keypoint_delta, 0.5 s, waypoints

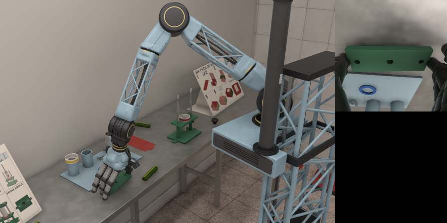R -234 914 1278, -17 98 10, -56 -1 -83, 138, tips 0 -84 176, 30 96 176, 0 77 179, -30 96 176. Base. Camera 1729, -1 42 91, 100 1 0

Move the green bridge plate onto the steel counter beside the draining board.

R501511500490499488508500512t500518504i500500500m500473503r500500500 B500500500
